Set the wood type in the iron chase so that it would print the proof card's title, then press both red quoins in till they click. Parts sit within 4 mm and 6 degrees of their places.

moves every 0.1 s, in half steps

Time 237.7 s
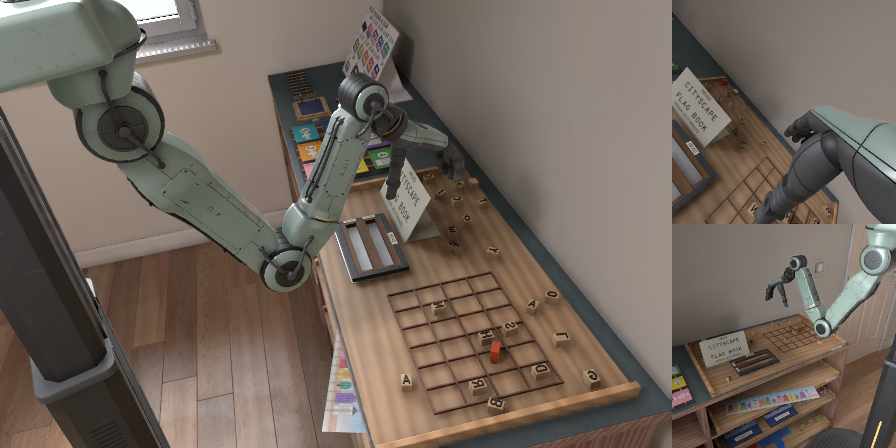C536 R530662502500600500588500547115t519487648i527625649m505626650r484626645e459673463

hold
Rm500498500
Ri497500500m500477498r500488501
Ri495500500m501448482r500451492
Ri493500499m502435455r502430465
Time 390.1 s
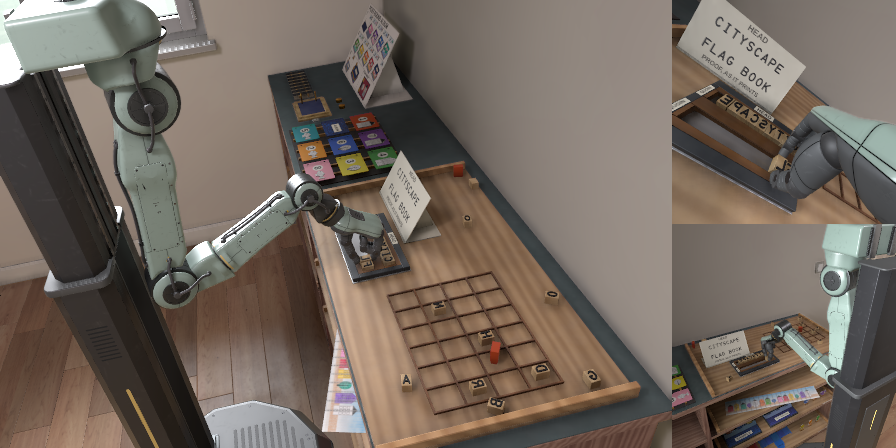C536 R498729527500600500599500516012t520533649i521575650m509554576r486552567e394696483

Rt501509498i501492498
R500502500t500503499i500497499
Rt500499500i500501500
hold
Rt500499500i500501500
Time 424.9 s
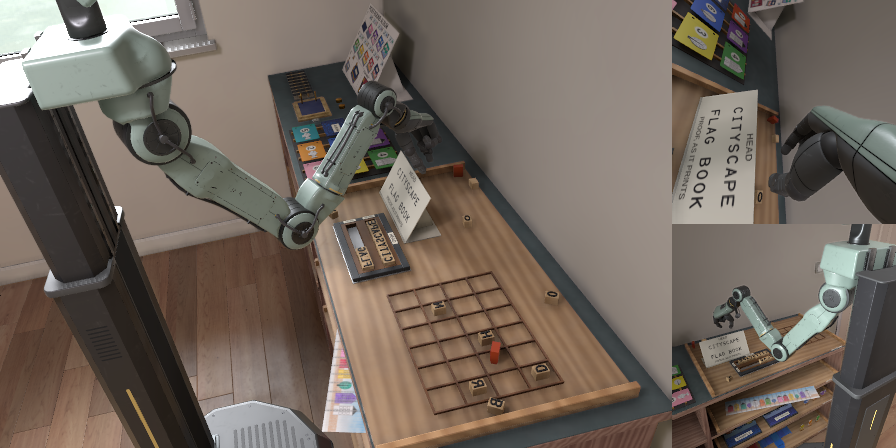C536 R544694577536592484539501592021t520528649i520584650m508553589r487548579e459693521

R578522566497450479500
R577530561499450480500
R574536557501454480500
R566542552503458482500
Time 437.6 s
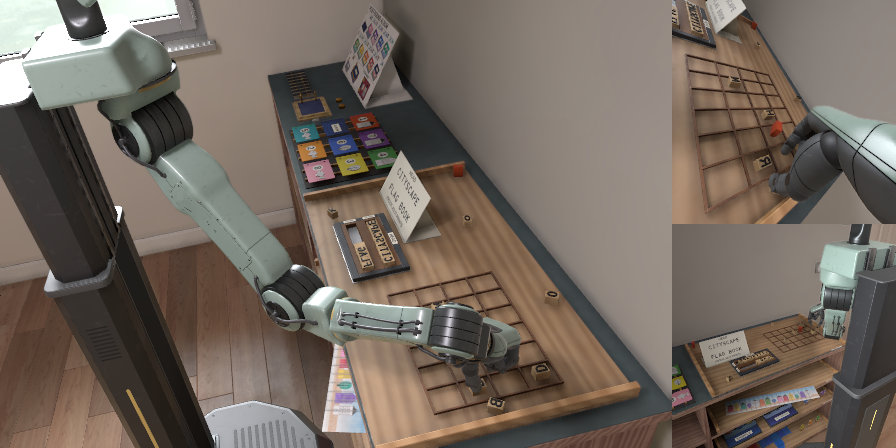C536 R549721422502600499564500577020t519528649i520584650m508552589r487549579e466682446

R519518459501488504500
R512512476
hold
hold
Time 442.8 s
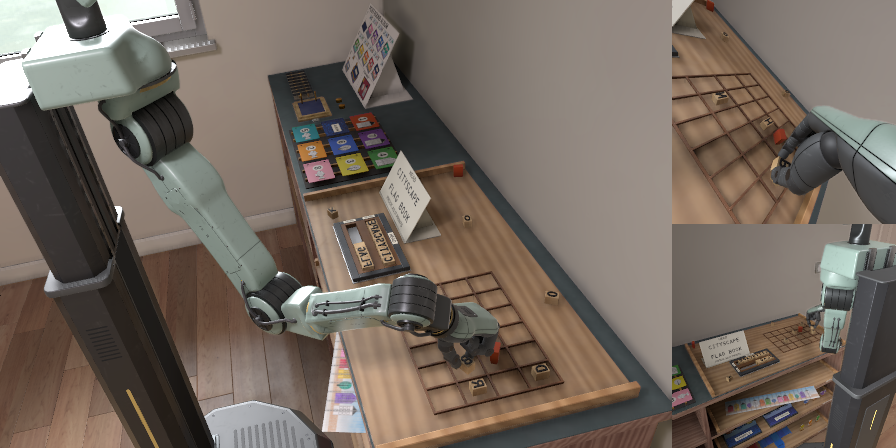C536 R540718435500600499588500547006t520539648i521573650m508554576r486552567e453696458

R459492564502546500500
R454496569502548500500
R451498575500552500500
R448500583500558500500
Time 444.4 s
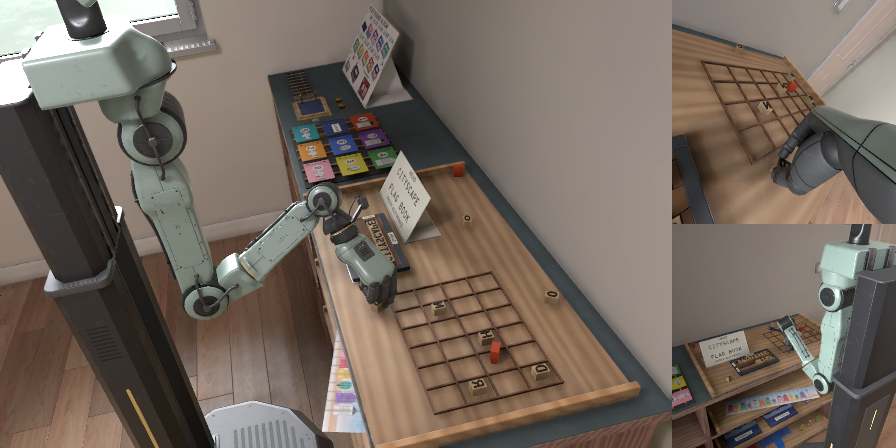C536 R504729489500600500565500424006t520539648i521573650m508554576r486552567e407712489

R500508500
hold
hold
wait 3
R502500500
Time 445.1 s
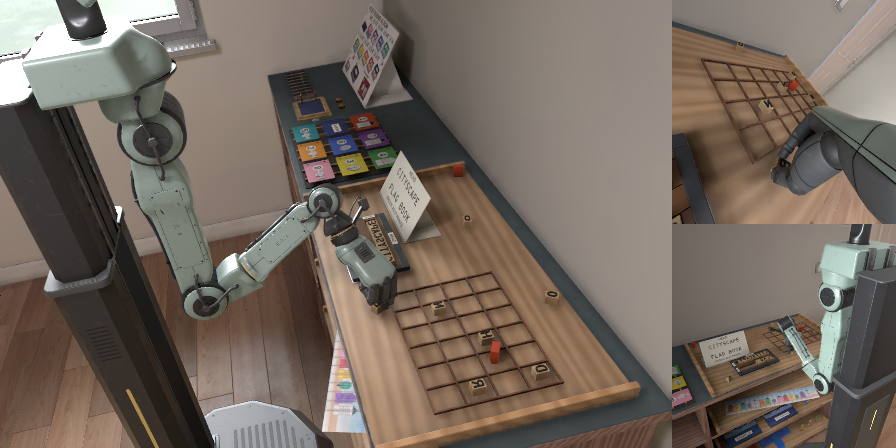C536 R504730489500600500565500424006t520539648i521573650m508554576r486552567e407712489

hold
hold
hold
Rt501505499i501495499
R500502500t500499500i500501500
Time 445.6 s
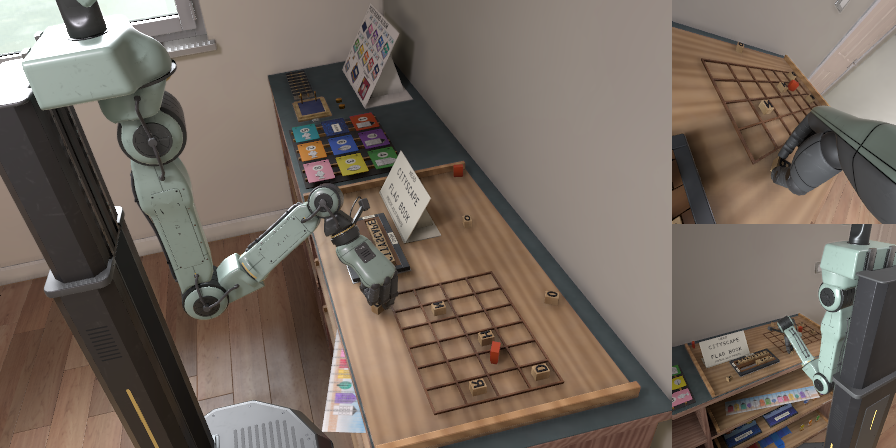C536 R504730489500600500565500424006t520538648i521573650m508554576r486552567e407712489

hold
Rt500499500
Rt500499500i500501500
Rt500499500i500502500
R500498500t500495500i499506500m500500501r500499501
R500496500t500491500i499509500m500499506r500498506
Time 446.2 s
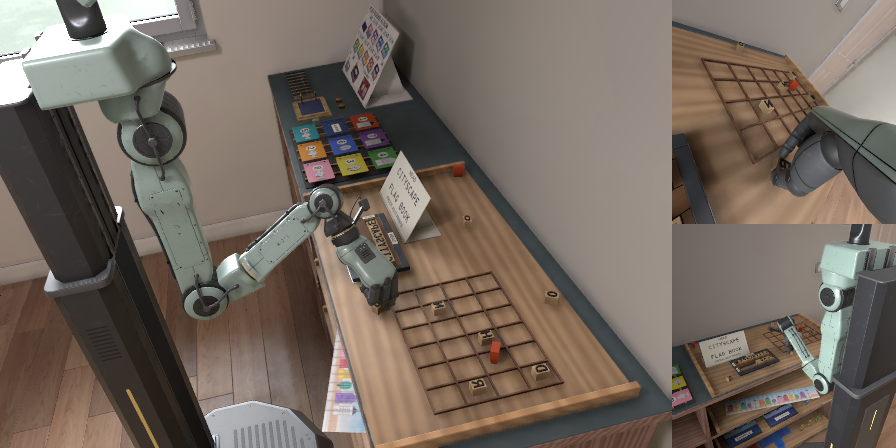C536 R504730489500600500565500424011t520535649i521577650m508554576r486552567e407712489

R500490500t500489500i499511500m500496507r500497508
R500482500t500489500i499511500m500499505r500497508
R500480500m500500507r500499506
R500484500500496500500m500501507r500500504
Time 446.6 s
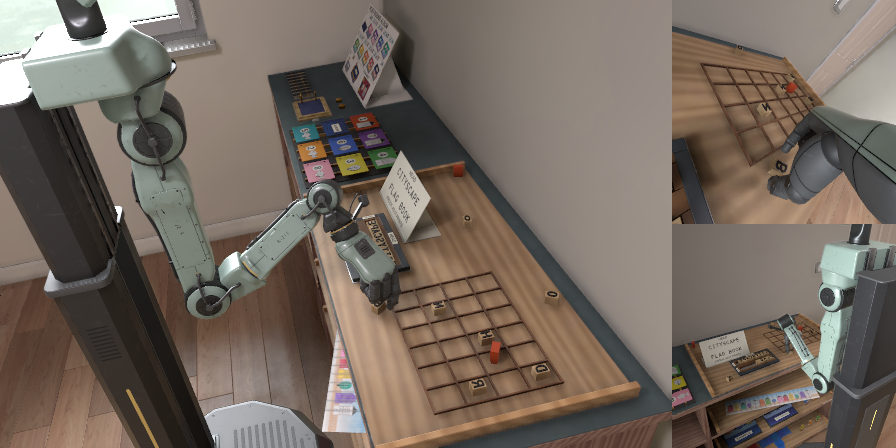C536 R504727489500600500565500424029t520523649i520590650m508552583r487548577e409712490

R500490500500480500500r500500503
R498494498500462500500
R498498498500444500500
R498498498500434498500
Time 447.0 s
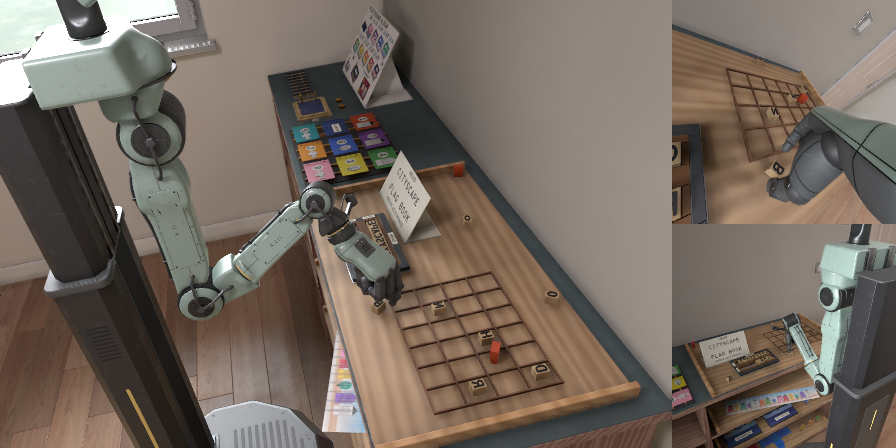C536 R504726489499600500583501445031t520522649i520591650m508552589r487548579e404712489

R498498500500432498500
R498500500500432498500
R500500500500434498500
R498500498500436500500
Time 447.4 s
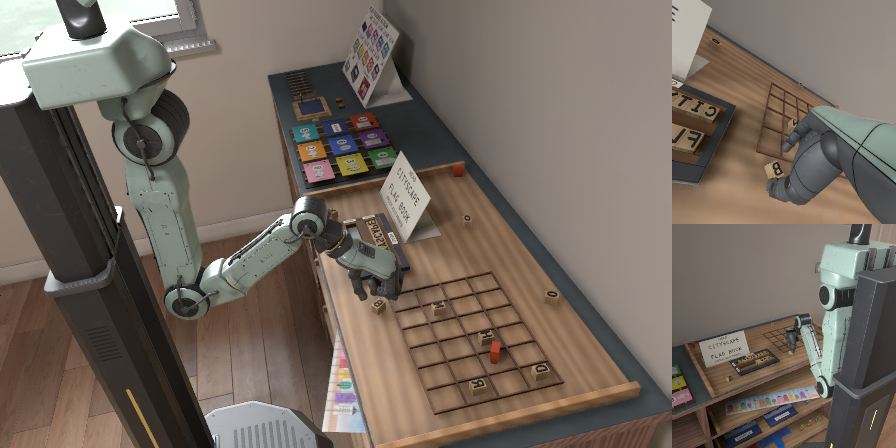C536 R504725489500600500600500494031t520522649i520591650m508552589r487548579e399712490

R498500498500434500500
R498500498502432500500
R498500500502428500500
R500500500500428500500
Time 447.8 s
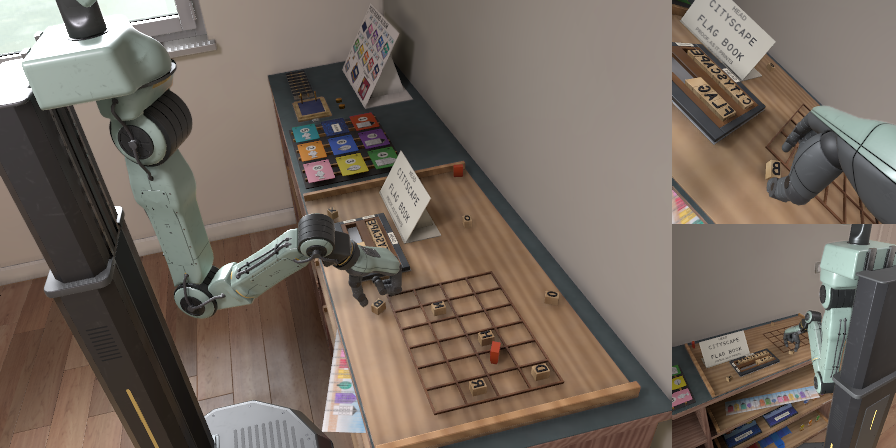C536 R503725489500600500589500545031t520522649i520591650m508552589r487548579e407712490

R500500498500438502500
R498500498500454502500
R498500500500478502500
hold
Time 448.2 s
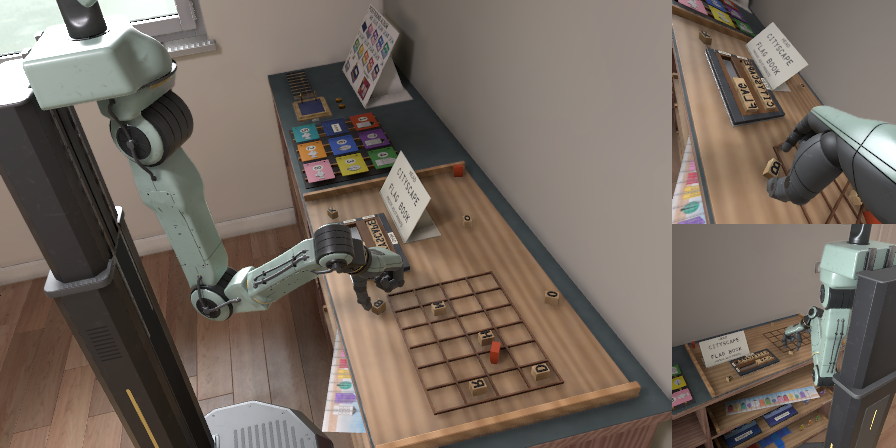C536 R503725488500600500569500573031t520522649i520591650m508552589r487548579e416712487

R500500500500500500500
hold
hold
R502514500t500503500i500497500
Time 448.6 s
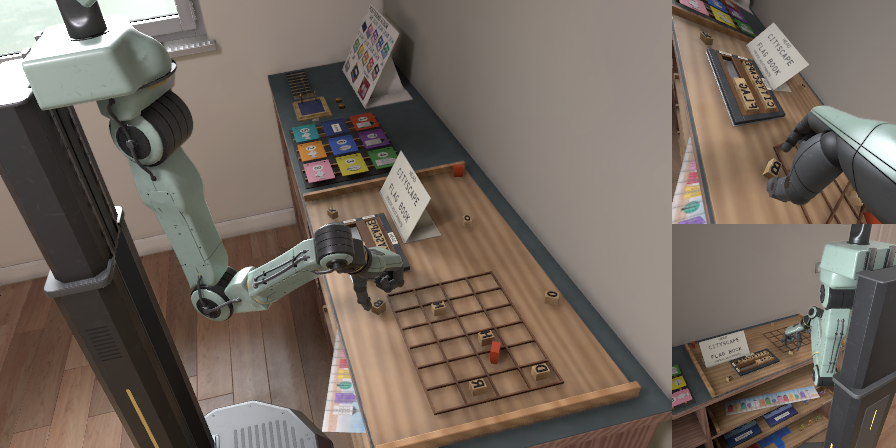C536 R503726488500600500568500573031t520522649i520591650m508552589r487548579e416712487

R502524498t500505500i500495500
R500524498i500495500
R500518500t499504500i500495500
Rt499504500i500495500
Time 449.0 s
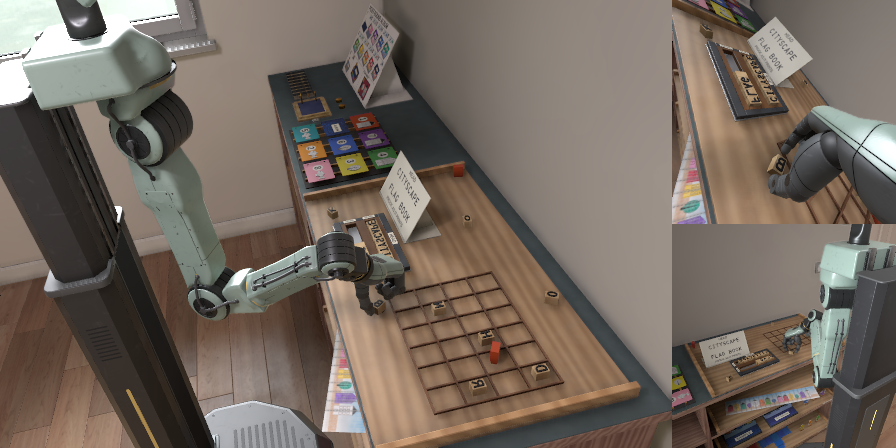C536 R503730488500600500569500573023t519527649i520585650m508552589r487548579e414712488

Ri501494500
R500500500t500504500i500494500
Rt500504500i500494500
Rt500504500i500494500
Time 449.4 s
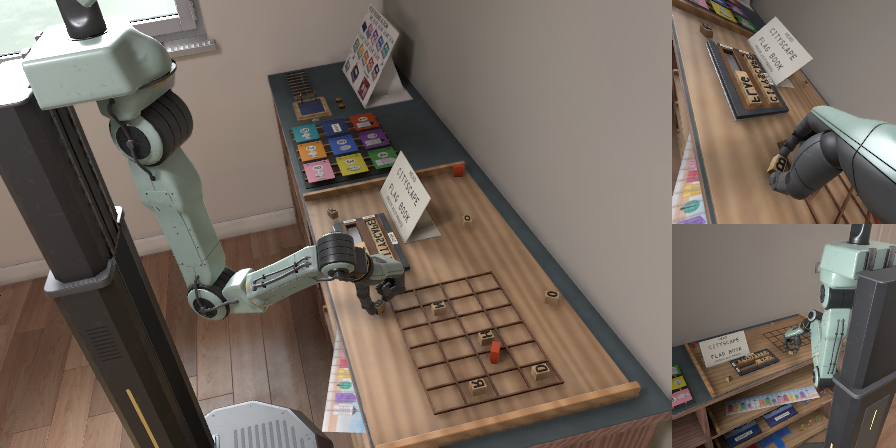C536 R503730488500600500569500573015t519531649i520578650m508552589r487548579e414712488

Rt500504500i501494500
Rt500501500i500499500
Rt501504499i501495498
Rt501508498i501491497m500500497r500500497
